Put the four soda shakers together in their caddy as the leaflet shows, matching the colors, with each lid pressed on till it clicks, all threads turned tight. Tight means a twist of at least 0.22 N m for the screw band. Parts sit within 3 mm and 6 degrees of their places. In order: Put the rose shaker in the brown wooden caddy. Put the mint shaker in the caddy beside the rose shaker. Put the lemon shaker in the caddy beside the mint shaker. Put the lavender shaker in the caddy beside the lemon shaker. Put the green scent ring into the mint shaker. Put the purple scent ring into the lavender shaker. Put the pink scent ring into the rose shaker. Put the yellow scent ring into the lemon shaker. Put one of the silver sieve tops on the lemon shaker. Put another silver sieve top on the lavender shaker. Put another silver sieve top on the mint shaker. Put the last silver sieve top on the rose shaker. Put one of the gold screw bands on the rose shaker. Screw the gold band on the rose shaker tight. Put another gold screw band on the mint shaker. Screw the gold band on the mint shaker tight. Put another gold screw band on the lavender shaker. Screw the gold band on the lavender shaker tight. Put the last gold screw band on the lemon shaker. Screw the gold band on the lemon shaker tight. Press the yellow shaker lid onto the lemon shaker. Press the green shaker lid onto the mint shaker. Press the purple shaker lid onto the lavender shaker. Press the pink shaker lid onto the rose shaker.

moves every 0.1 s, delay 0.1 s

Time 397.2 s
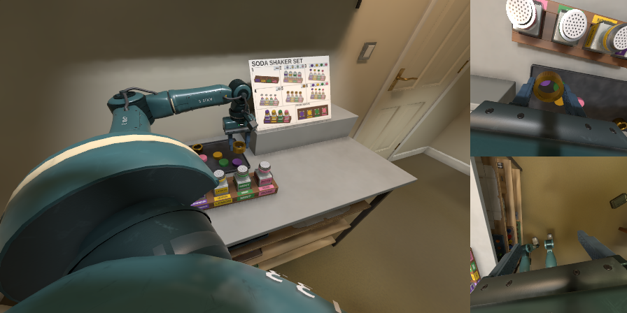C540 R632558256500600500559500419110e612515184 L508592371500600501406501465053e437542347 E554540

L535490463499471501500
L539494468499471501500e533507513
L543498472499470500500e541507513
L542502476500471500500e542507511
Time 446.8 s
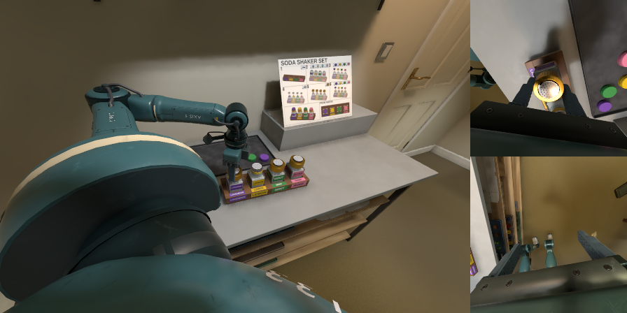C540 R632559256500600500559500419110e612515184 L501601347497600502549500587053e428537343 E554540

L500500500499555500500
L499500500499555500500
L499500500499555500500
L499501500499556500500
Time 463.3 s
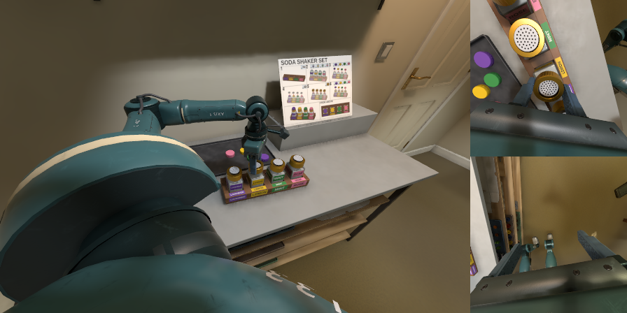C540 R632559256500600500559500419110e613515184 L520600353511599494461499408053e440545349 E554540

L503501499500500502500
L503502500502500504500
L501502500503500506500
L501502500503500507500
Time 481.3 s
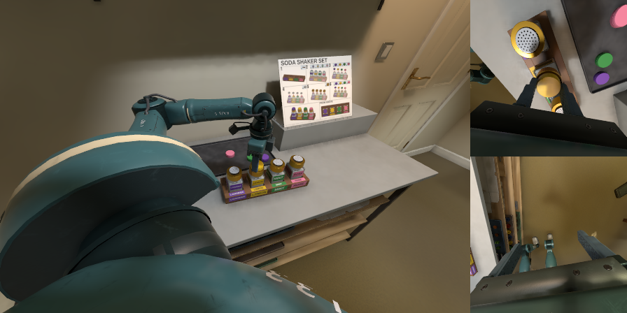C540 R632559256500600500559500419110e612515184 L521596353500600502538498592045e446547351 E554540

L500494500
L500497500
hold
hold
L500502500
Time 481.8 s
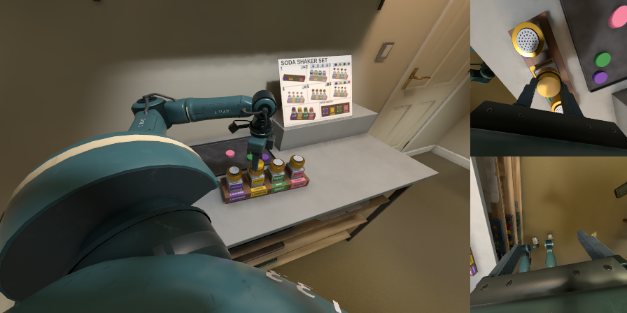C540 R632559256500600500559500419110e612515184 L521595353501600502538497592045e446546351 E554540

L500505500500500500512
hold
hold
hold
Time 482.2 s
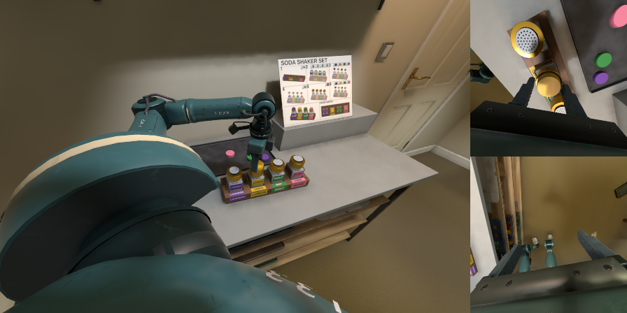C540 R632559256500600500559500419110e612515184 L521596353501600502538497592057e446547351 E554540

hold
hold
L500491502
L500483506500500500503
L501483520
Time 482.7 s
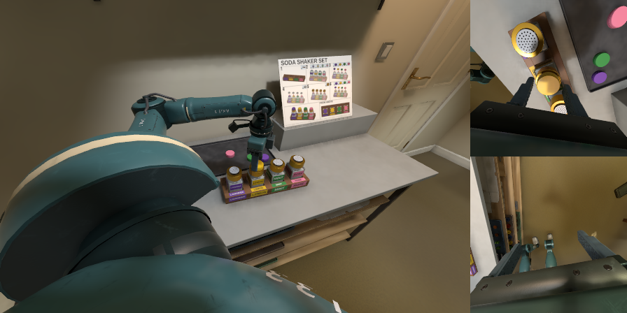C540 R632559256500600500559500419110e612515184 L521592354501600503538497592060e446546351 E554540

L501489534
L500498543499500501500e508498503
L501507547
L501513547500500500500
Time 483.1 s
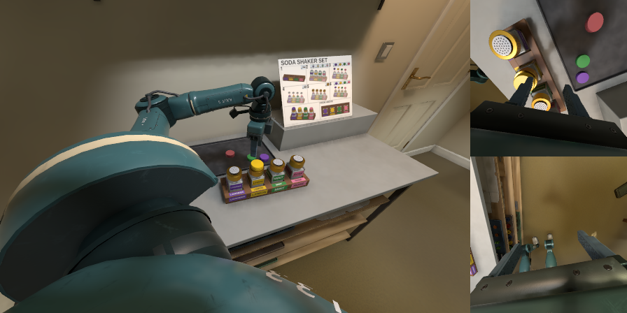C540 R632559256500600500559500419110e612515184 L521591372500600501538499592060e450546352 E554540

L501519546
L500524545500500500500
L501529541
L501537529500500500500
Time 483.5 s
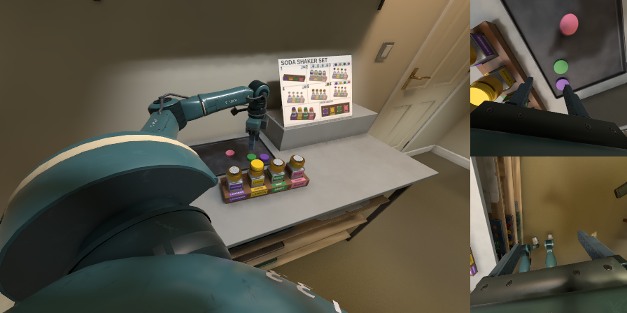C540 R632559256500600500559500419110e612515184 L522601391500600500538500592060e457549354 E554540

L500542517
L500537508
L500527502
L500515500
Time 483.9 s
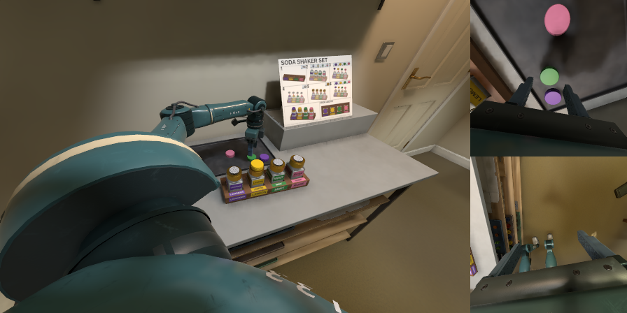C540 R632559256500600500559500419110e612515184 L522616396500600499538501592060e461554354 E554540

L500505500
hold
hold
L499508501
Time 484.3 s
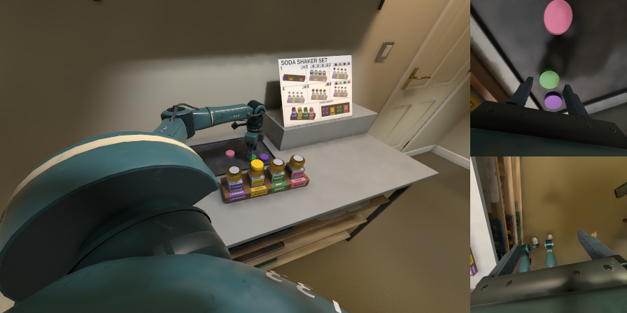C540 R632559256500600500559500419110e612515184 L522618396500600500538500592060e461554354 E554540

L499516502
L500517502
L500513500
L500507500501500500500
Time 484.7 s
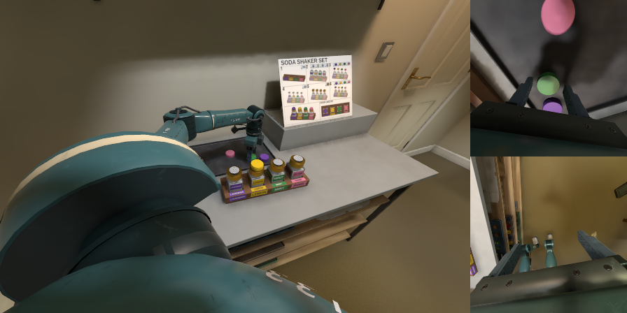C540 R632559256500600500559500419110e612515184 L521624396500600499538501592060e462557353 E554540

hold
hold
L500500500500500500472
hold
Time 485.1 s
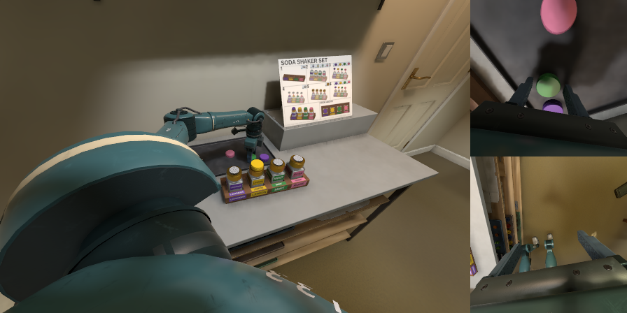C540 R632559256500600500559500419110e612515184 L521625396500600500538500592057e462557353 E554540

hold
hold
hold
hold
L500498500500500500490
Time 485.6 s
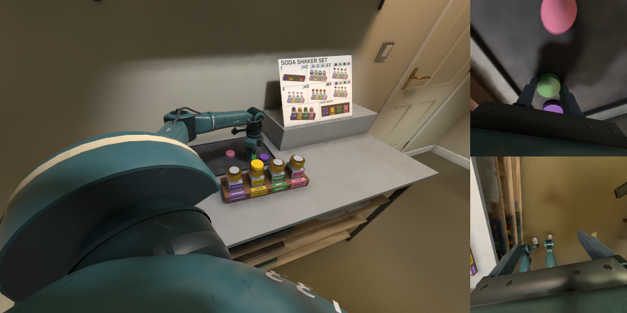C540 R632559256500600500559500419110e612515184 L521625396500600500538500592045e462557353 E554540

L500491500
L500481500
L500468500
L500459498
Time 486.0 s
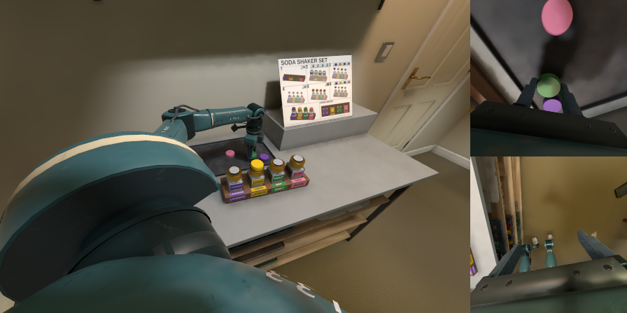C540 R632559256500600500559500419110e612515184 L521616396500600501538499592045e460554354 E554540

L503458489
L508461478499500500500
L511466469
L514472463
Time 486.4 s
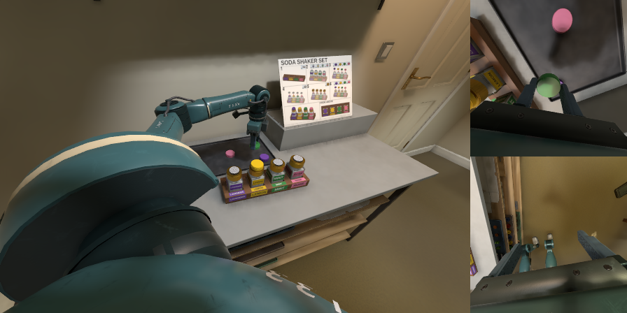C540 R632559256500600500559500419110e612515184 L524599388500600500538500592045e458549354 E554540

L515476460
L516479458499499500500e502494501
L516484457
L515491460
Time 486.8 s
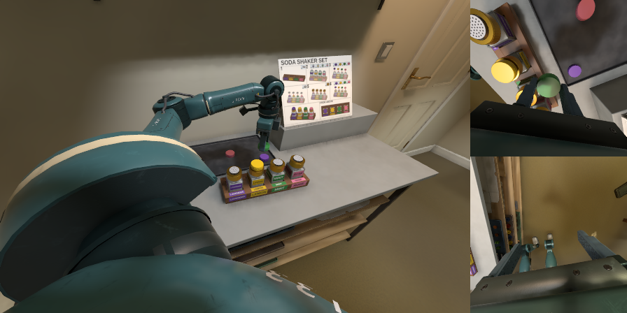C540 R632559256500600500559500419110e612515184 L531590370500600500537499593045e459547354 E554540

L510502472
L506510485
L503509494
L501504498
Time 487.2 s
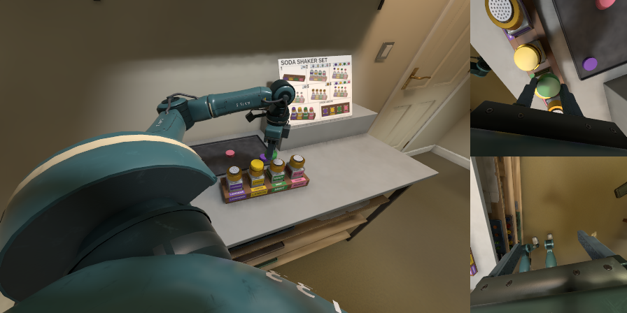C540 R632559256500600500559500419110e612515184 L534592361500600500537500593045e461548354 E554540

hold
hold
L507501497498500494500
L513503494496500488500
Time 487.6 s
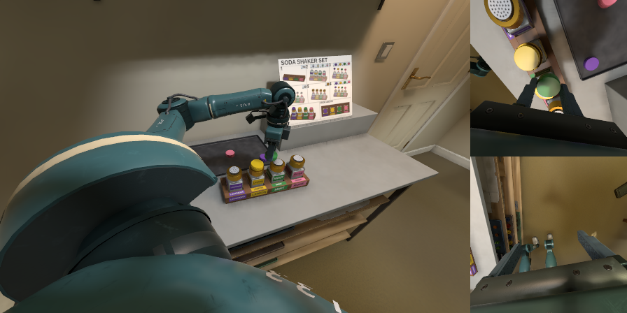C540 R632559256500600500559500419110e612515184 L535592360504600499537500593045e460549354 E554540

L513504495496500486500
L509504496496500487500
L505504498497500492500
L503504499
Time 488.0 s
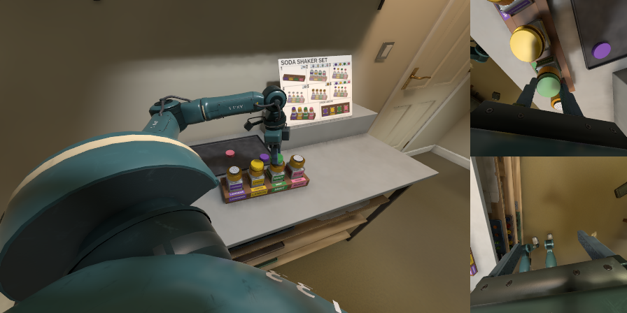C540 R632559256500600500559500419110e612515184 L540594359521598493537499593045e455549353 E554540

L503503499
L504501498
L503501499502500504500
L502502499503500507500
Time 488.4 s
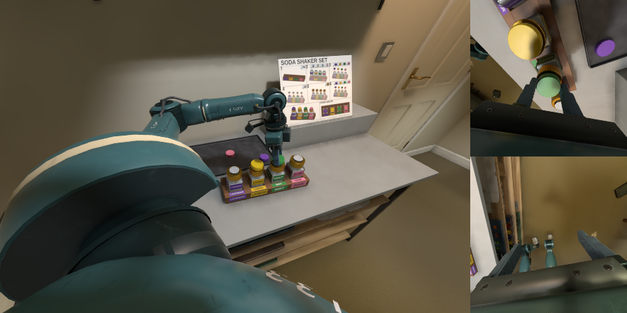C540 R632559256500600500559500419110e613515184 L541595358519598494537499593045e457550354 E554540

L501503499504500511500
L500503500505500513500
L500502501504500510500
L499503500503500506500
